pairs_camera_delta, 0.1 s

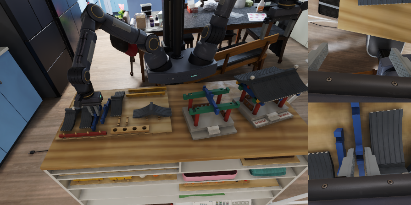R -292 53 863, 7 73 68, -100 6 5, 17. L 563 -316 810, 8 73 68, -99 15 -5, 110. Base. Camera 650, -8 -73 -68

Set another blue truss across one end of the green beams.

R: position x=+1 y=+9 z=+9 rotation rx=-0.4 ry=+0.1 rz=-0.1 | L: position x=+0 y=+0 z=+0 | base forward=+0 left=+0 turn_left=+0.0
